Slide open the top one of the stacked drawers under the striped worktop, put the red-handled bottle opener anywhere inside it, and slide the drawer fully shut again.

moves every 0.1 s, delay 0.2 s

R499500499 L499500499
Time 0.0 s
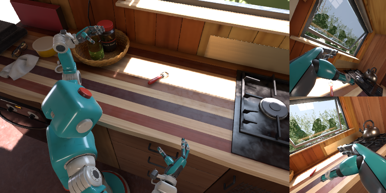C551 R516633309480512597595478522063t510492581i514569582m503570583r492570580l481569568e481676251 L451610419590498457460528413063t510508581i514431582m503430583r492430580l481431568e407669415

hold
Lr500507501l500501501
Li501500500m501500500r500528496l501516505
Li502500500r501542478l504536497
Lm501500500r502535465l505541479
Lm501500500r501516471l503527470
Lr500503485l501509475
Lr500500496l500500489
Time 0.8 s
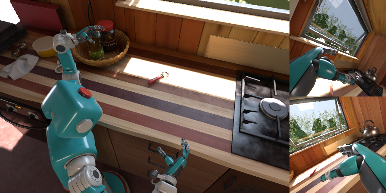C551 R516633309480512597595478523063t510492581i514569582m503570583r492570580l481569568e481676251 L451610419590498457460528413063t510508581i516431582m504430583r493473554l486472559e407669415

hold
Lr500500498l501500499
Re500500501 Ll501500499e503501500
Re499500502 Le505501500
R499501499e498500502 Lr500500499l500500499e507501499
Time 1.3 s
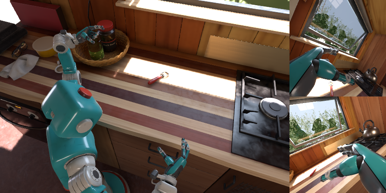C551 R516633309480512597595478522063t510492581i514569582m503570583r492570580l481569568e481676251 L451610419590498457460528413063t510508581i516431582m504430583r493474545l486475541e407669415

Re497500503 L499501500e508502498
Re496500504 Lr500500499e509501497
Re495499504 Le510501496
Re494498504 Le510500495
Re493497504 Le509500494
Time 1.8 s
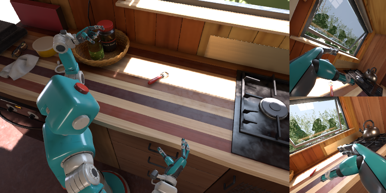C551 R516633309480512597595478522063t510492581i514569582m503570583r492570580l481569568e479676253 L450610419590498457460528413063t510508581i516431582m504430583r493474544l486475540e411669414

Re492496505 Le508499493
Re491495505 Le508499491
Re491494505 Le508499490
R498500500e491494505 Le507498489
Re491493505 Le505498489
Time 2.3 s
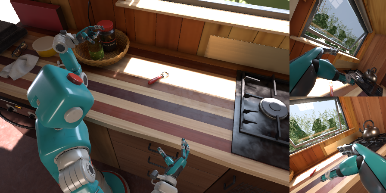C551 R516633309480511597595478522063t510492581i514569582m503570583r492570580l481569568e475674255 L450610419590498457460528413063t510508581i516431582m504430583r493474544l486475540e416669409

Re491492505 Le505497488
Re492492505 L499499499e504497489
R499499499e493493505 Le503497490
Re495494504 Le503497491
Re496494503 Le502497493
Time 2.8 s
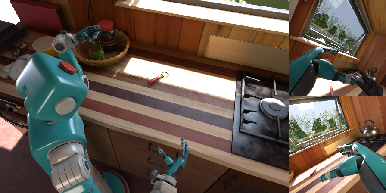C551 R516633309480512597595478522063t510492581i514569582m503570583r492570580l481569568e469670258 L451610419590498457460528413063t510508581i516431582m504430583r493474544l486475540e418667404

hold
Re499497501 L499498499e501498497
hold
hold
hold
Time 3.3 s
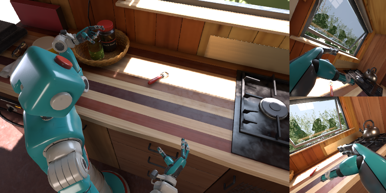C551 R516633309480512597595478522063t510492581i514569582m503570583r492570580l481569568e468668259 L451610419590498457460528413063t510508581i516431582m504430583r493474544l486475540e418666401

hold
hold
R498498500502499502500
R496496502507497505500
R494493503512494510500e499501500
R493491504517492516500e498500498
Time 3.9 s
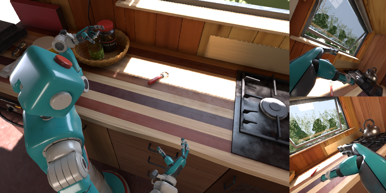C551 R516632310477507597595480523063t510492581i514569582m503570583r492570580l481569568e468669259 L451610419590498457460528413063t510508581i516431582m504430583r493474544l486475540e418666401

R493489504523490523500e497502499
R494487503528487530500e496503501
R498488500532485536500e496503501
R503491496536483543500e495504502
R511496493538481551500e494505502
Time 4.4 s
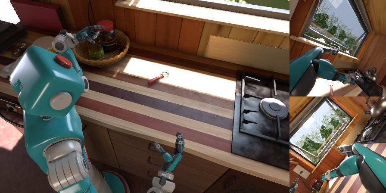C551 R513625311468451581591509541063t510492581i514569582m503570583r492570580l481569568e465670259 L451610419590498457460528413063t510508581i516431582m504430583r493474544l486475540e418666401

R519506491540480558500e493505502
R526520492541480564500e492505501
R529536495542480570500e491505501
R528553500542480575500e491504501
R521569506541481578500
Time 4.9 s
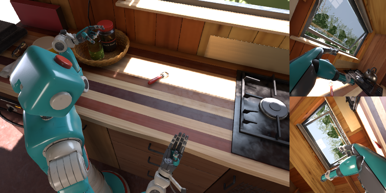C551 R526631306539410518537533587063t510492581i514569582m503570583r492570580l481569568e461673260 L451610419590498457460528413063t510508581i516431582m504430583r493474544l486475540e418666401

R511580510539485579500
R502584510534491576500e494504501
R495579506527496571500e497504503
R489570503521498565500e500503504
R483559503517498559500e502502505
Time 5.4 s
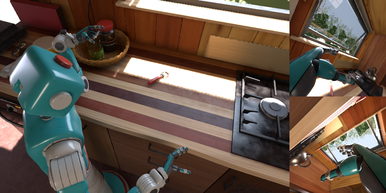C551 R533675310598519502502481598063t510492581i514569582m503570583r492570580l481569568e456675260 L451610419590498457460528413063t510508581i516431582m504430583r493474544l486475540e418666401

R477547504516497553500e503502505
R473535507516495547500e503502505
R471524509516493542500e504502505
R471514510515492536500e504501504
R473506509514492531500e503501504
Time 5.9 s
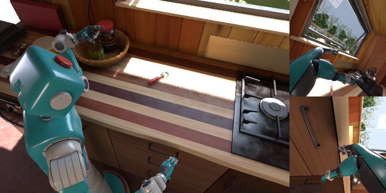C551 R520701314542587526523462589063t510492581i514569582m503570583r492570580l481569568e457676263 L451610419590498457460528413063t510508581i516431582m504430583r493474544l486475540e418666401

R477500507513493525500
R482497505511494519500
R487497503508495513500
R492497502505497508500 L499500499
hold
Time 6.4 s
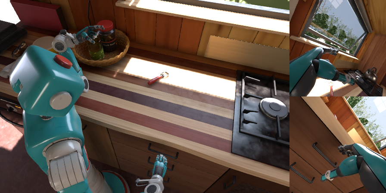C551 R508702319500588548530454583063t510492581i514569582m503570583r492570580l481569568e457677264 L451610419590498457460528413063t510508581i516431582m504430583r493474544l486475540e418666401

R499499499501500501500
R499500499
hold
hold
hold
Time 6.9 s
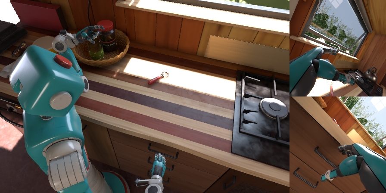C551 R507702319497586550531453582063t510492581i514569582m503570583r492570580l481569568e457677264 L451610419590498457460528413063t510508581i516431582m504430583r493474544l486475540e418666401

hold
R499499498
hold
R499499499
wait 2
R501503504t500508501i500493501m500492500r500492500l500494503 L502503500500498502500t500493501i500507501m500508500
R503507508t500512501i500488501m500488500r500488500l500491504 L506507501499496505500m500511500
R504508510t500513500i500487500m500488500r500488500l500491504 L512513504498493508500i500506500m500506500
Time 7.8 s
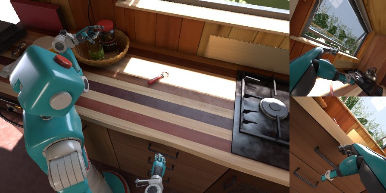C551 R507702320497586550531453582063t510494582i514568583m503568583r492569580l481568568e458677264 L451610419591499458460528413063t510507582i516432583m504432583r493474544l486475540e418666401

R504508511t500510500i500490500m500488500r500488500l500492502 L518518506498490511500t500496500i500504500m500505500
R503508511t500501500i500501500m500499500r500495500 L522520507498489513500t500496500i500504500m500502500
R503508511t500511499i500494499m500495499r500495500l500494500 L525521508498488514500t500498500i500501500m500501500
R504509511t500506500i500498500m500499500 L527522508498488514500t500493500i500503500m500503500r500500499l500499499
R504509511t501515497i500492499m500495499 L528523506497488514500t500499500i500499500m500501500
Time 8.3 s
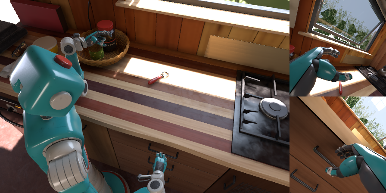C551 R510707326497586550531453582039t510507582i514556583m503555583r492554580l481555572e460679270 L462620423595517475472518406048t510498582i516441583m504441583r493474544l486475540e417669399

R504508510t500499500i500498500m500497500r500499500 L529524502497488514500t500491500i500504500m500505499
R504508510i500499500m500498500 L529525498498488514500t500502500i500500499m500499500
R504508510 L528526494497488514500i500500499
R503508511 L526526490497488514500i500498500
R502509511 L522526487498488514500
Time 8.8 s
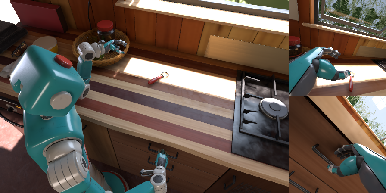C551 R513712332497586550531453582029t510512582i514550583m503551582r492552580l481553572e464680277 L477635424591541494490508401043t510495582i516442582m504442583r493474543l486474539e420669398

R502511510500499500500 L518527485498488514500
R501512510 L514526485497488514500
R500513510t500506500i500494500m500494500r500494500l500493500 L512526486497488514500
R499513509t500512500i500488500m500488500r500488500l500488500 L512526490498488514500
R498511507t500508500i500492500m500493500r500492500l500492500 L513526494498488514500
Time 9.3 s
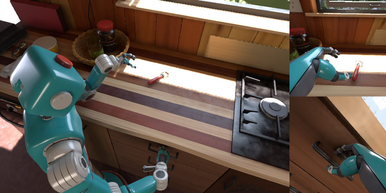C551 R514718338496586550531453583028t510512582i514550583m503550582r492551580l481552572e467680284 L487650417577563511511504401046t510497582i516441583m504441583r493474543l486474539e428670395

R498506504t501508498i500496499m500498499r500494500l501495500 L515526497497488514500
Rt500503500i500497500m500497500r500497500l501497500 L517526500497488514500
Rt500506499i500495499m500498500 L517525503497489513500
R499499499t501513495i500491497m500495499 L514523504498490512500
Rt503522489i499487494m500493497r500498500l500498500 L509516503499493509500
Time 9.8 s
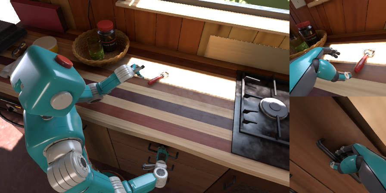C551 R514721340496586550531453583007t510523582i514539583m503541583r492540581l482541572e467680287 L495665417554581522531505405046t510497582i516441583m504441583r493474543l486474539e439668390

Rt502518491i499491496m500494498r500495500l500495500 L504509502499496505500
Rt501513494i500494498m500497499r500495500 L501504501499498502500
L500502500
Rt501510496m500502501 L499501500500499500500
Rt501508497i500497499
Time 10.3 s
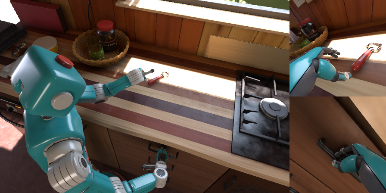C551 R514722340496586550531453583000t510527581i514535581m503535580r492535581l482537572e467680287 L498670418544586525538507408046t510497582i516441583m504441583r493474543l486474539e443667388

Rt501505498i499499499m500503501
Rt500503499i499500500
Rt500502499i500501500m500502501l500499500
Rt500504498i500499500
Rt501507497 L498499499
R499498500t501508497i500497499m500499499l501498499 L497498499
Rt501510496i500496498m500498499
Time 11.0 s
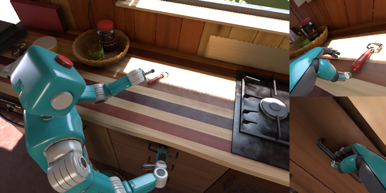C551 R514721340496586550531453583003t510525581i514536582m503538582r492534581l481537573e467680287 L498670418544586525539507408046t510497582i516441583m504441583r493474543l486474539e443667388

Rt501511496
Rr500499500l500499500
R499497499t501512496i500497499m500499500
R498497496t501511496 L502501502500499500500t500498500i500502500m500502500
R496497490500501499500t501510496i500497499l500498499 L508504505500497501500t500492500i500505500m500505499
R493497482500501498500t501506497i500497499m500501500l501497499 L515507509499494501500t500498500i500501500m500502500
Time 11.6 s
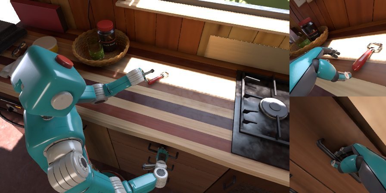C551 R514721340496586550531453583000t510526581i514536582m503536581r492534581l481537573e467680287 L498670418544586525539507408046t510497582i516441583m504441583r493474543l486474539e443666388

R489497473500501498500t501503499i500498500m500502501 L522509512499492501500t500491499i500505500m500505499
R488498466500501497500t501502500i500499500l502497499 L522512511499492502500t500503500i500499500m500498501
R487498463500501497500t501502500 L517513508500494502500m500498500
R486498462500502497500t501502499 L510514506500496500500t500505500
R486498462500502497500t500502499r500499499 L504515504m500499500
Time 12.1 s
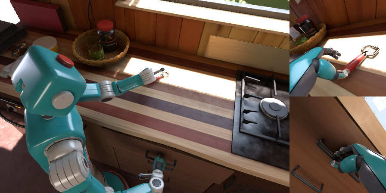C551 R509721326501586550530452582003t510524582i514537583m503538582r492534581l481538573e459681276 L509676424537588529550507414039t510493582i516444583m504444583r493474543l486474539e454657384

R487499465l501497499 L501515502500500500500t500496500i500505500m500505500
R488499468500501498500t500502500l501498499 L500513501i500505500
R490499473500502498500t500503499 L499508500t500495500i500505500m500505500
R492499480 L498503499t500496500i500505500m500505500
R494499485500501499500t500503499 Lt500496500i500505500m500505500r500500501
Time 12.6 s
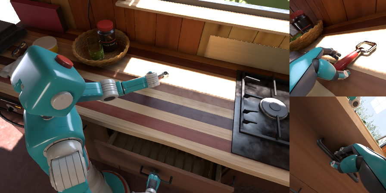C551 R503721309506586550530450581004t510523582i514536582m503538582r491534581l482538573e450680266 L511684426537588530551507414033t510491582i516448583m504448583r493474543l486474539e457654382

R495499487t500502500l500499500 Lt500496500i500505500m500505500
R495499489500500499500t500503500 Lt500495500i500505500m500505500
R496499490 Lt500495500i500505500m500505500
R497499493t500502499l501498499 Lt500495500i500506500m500505500
Lt500495500i500501500m500505500
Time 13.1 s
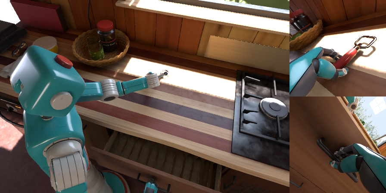C551 R500721303507586551530450581004t510524582i514537583m503538582r491535581l481539573e448678264 L511684426537588529551507414020t510485582i516455583m504455583r493474543l486474539e457654382

Ri499498499 Lt500499500m500505500
Rt500499500l501497499 Lt500497499i499503499m500501499
Lt500491497i499508498m500503498
Rt500504499i500495499m500498499 Lt501484495i499510497m500506497r500499499l500500499
Rt500506499i500494499l500498499 L498499500t502480494i499511497m499508497r500500498l501500498e499494506
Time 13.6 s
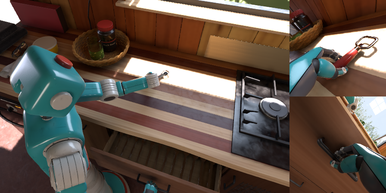C551 R500721302507586551530450581006t510524581i514539583m503539583r491537582l482540573e448678264 L511684426537588529551507414017t510484582i516456583m504458583r493474543l486474539e457654382

Rt500506498 Lm499508497r500500498e498492510
Rt500504499 L497499500t502481494r500500498e499492509
Rt500502499i500496498 Lt502484495i498509497m500506497r500500498l500500498e499491507
Rt500501500m500499500l501499500 Lt501487496i498508498m500505498e500490507
Rt501500500 Lr500500498
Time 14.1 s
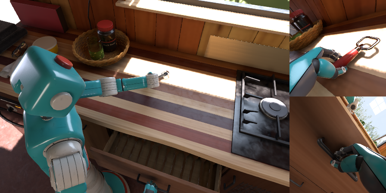C551 R500721302507586551530450581004t510525581i514539583m502539582r491537582l481541572e448679264 L511684426537588530551507414015t510483582i516457583m504459583r493473540l486474537e456651386

Ri499497499 Lt502487496l500500499e501490504
Ll500499499
Rt500499500 Le502488504
Rl500499500
Le503489501
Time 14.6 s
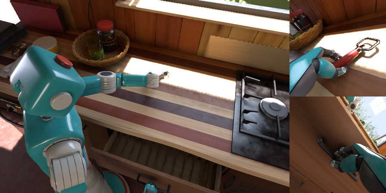C551 R500721302507586551530450581005t510524582i513539583m502539583r491537582l482541573e448679264 L511684425537588529551507414015t510483582i516457583m504459583r493473538l486473535e456646389

L498498498e502487501
Rl500498499 L497490496499502500500e496486508
Ri501500500m501500500r501501498l500500499 L495481491497505500500
L493473480496509500500
Rr501502498 L492469468495512500500
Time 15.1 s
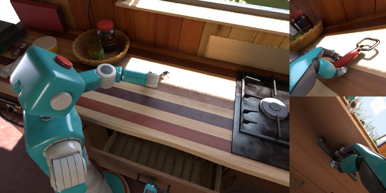C551 R500721302507586550530450581006t510523582i514539583m503539583r491538581l482541572e448678264 L510680424538589527548506413015t510483582i516457583m504459583r493473538l486473534e454640394

Ri500499499m500499499r501501499l500499500 L493474457495514500500t502485496i499509497m500506497r500499499l500500499
Ri500498499 L494484449495514500500t502483495m500507497
L495492444495514500500t502482494i498510496m500508496e501497499
Rm499498499 L495497443495514500500r500499499e506498495
Ri499497499r500498499l501498500 L495498443495514500500e510500491
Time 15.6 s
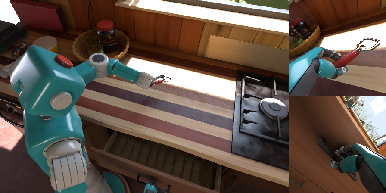C551 R500721302507586550530450581007t510524582i514540583m503540583r492541580l482541572e448678264 L507670401542590510527498404015t510483582i516458583m504459582r493472537l485473534e449634400

L496498443494513500500t503482494m499507497e512502488
Ri499496499r500497499 L496499443494513500500e514502485
L496499444495513500500
Rm501497499 L496499444495513500500
Rr500497500l500498499 L496499444494513500500t502485495i500509497m500505498
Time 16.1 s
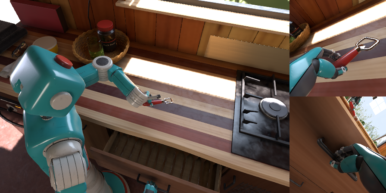C551 R500721302507586550530450581006t510524582i514540583m502540583r492541580l482541572e448678264 L505670371541591491503489401014t510483582i515458583m504460582r493472536l485473533e455635393

Ri500496498 L496499444494514500500t501487496i500507498m500504498
L496500444494514500500e515501473
Rr500497499 L496504445494514500500
Ri500495499 L496511448495513500500t502486496
Rr500497499 L497522457496509500500t502484495i499508498m500506498
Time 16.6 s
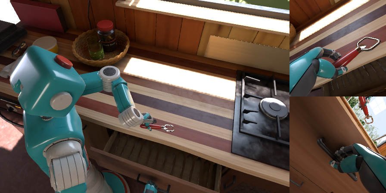C551 R500721302507586551530450581006t510524582i514540582m503539583r492540581l482540572e448678264 L503671341536589472479479405015t510483582i516458583m504459582r493472536l485473533e463637379

L497531468498505499500t502486496m500505498
L498529481499502499500t502485495e498524484
Rr500497499 L499522492t502483494i498510497m500506497e496523491
Rl500499500 L499512498t502485495i498509497e496514498
Rr500497499 Lt501487496i499507497m500504498
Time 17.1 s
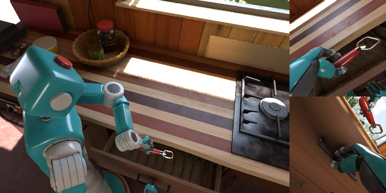C551 R500721302507586551530450581006t510523582i514539583m503539583r492539580l482540572e448678264 L501684326534588466470476408014t510483582i516458583m504459582r493472536l485473533e464647368

Li499507498
Rm499498499
Rl500499500 L499501501
L500509501500500502500
L501518502500501504500e494516497
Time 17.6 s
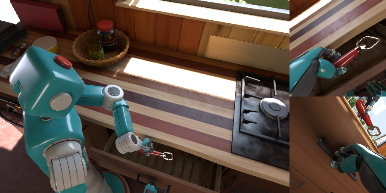C551 R500721302507586551530450581006t510523582i514539583m502539583r491539580l482540572e448678264 L501685326534588466470476408014t510483582i516458583m504459582r493472536l485473533e464648368

L501530504500502506500e490525495
Rl500499500 L502539505499502508500e490524494
L503541506499502508500e490521492
Rr501497498 L503539508500502508500t502485496i498509497m500506498e491518491
L502537510500502507500t503483495i498510497e493513490
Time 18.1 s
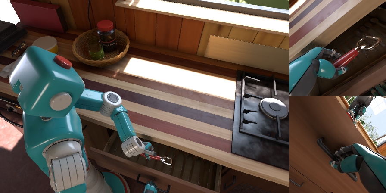C551 R500721302507586551530450581006t510523582i514539583m502539583r491539580l482540572e448678264 L503702327522591465471472409014t510483582i516458583m504459582r493472536l485473533e459659365

Rm501498499 L503536512500502507500t503483494m499507497e495508489
Ri499495498r500497499 L503535513e496507488
L503534512i499510496
L502531510t501484495i499511496
L500527509
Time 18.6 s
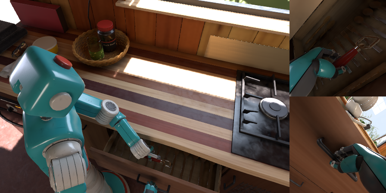C551 R500721302507586551530450581005t510523582i513539583m503539583r492539580l482540572e448678264 L505722333512593465471469409013t511481582i515457583m503459582r493472536l485473533e456664359

L496522509
Ri500496499 L492518508
L490516507t501486495i498509497m500505498
L489514506t501488497i499507498m501504499
L489512505
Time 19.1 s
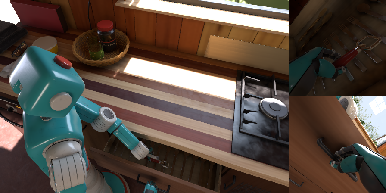C551 R500721302507586551530450581006t510523582i513539583m503539583r492539580l482540572e448678264 L503734337512593465471469409013t510482582i516458583m503460582r493472536l485473533e453667354

L490510504
Rm500498500 L490508503
L492506503t501491497i499506498m499504498
Ri500496498 L495503502t501497499i499502499m500501499
Rm501499499 L497502502t500501500i500499500m500499500
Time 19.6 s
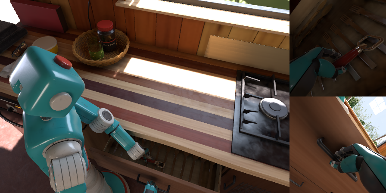C551 R500721302507586551530450581006t510523582i513539583m503539583r492539580l482540572e448678264 L498739338513593465471469409014t509482582i516458583m505459583r493472536l485473533e451670355

Ri501496498r501497499 Lt500503500i500496500m500497500
Lt500505500i500494500m500495500
Rl500500499 Lt501507500i500492500m500491500r500501503l500500502
Lt501505500i500495500r500501502l500501502
Ri499496499 Lt501501500m500496500r500501505l501501504
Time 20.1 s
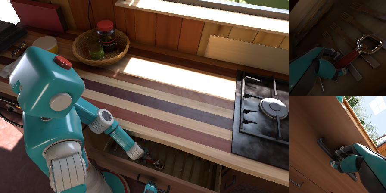C551 R500721302507586551530450581006t510523582i515539582m503539583r492539580l482540572e448678264 L498740338512593465471469409025t509488582i516452583m505453583r493472537l485473534e450670354

Lt500499500r500501502l500500502
Rl499500501 Lt500499500i499499500r500500502l500500502
Rr500498500l500500501 Lt500501500r500500501l500500501
Rr499498500 Lt500501500r500500503l501501502
Rm499499499 L502495500
L505491498l500500501
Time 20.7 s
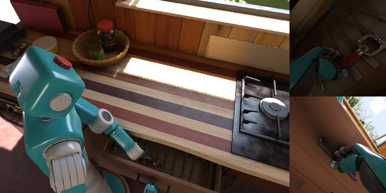C551 R500721302507586551530450581006t510523582i514539583m504539583r492539581l482541572e448678264 L498740338512593465471469409031t510489582i515449583m505449583r494473542l486474538e450670354

Ri499496499r500498499 L507489497
L508487497
Rm500499500 L510483496
L510480494
L508475493
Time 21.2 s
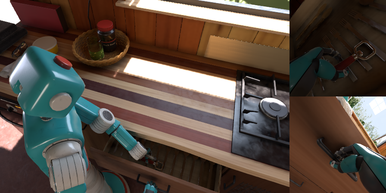C551 R500721302507586551530450581006t510523582i513539583m502539582r491539581l482541572e448678264 L502734337512593465471469409031t510490582i515449583m505449583r494473544l486474539e453668353

Ri500496499 L504470492
L499465490
Rr501499498 L496461488
L494457488
L493455487
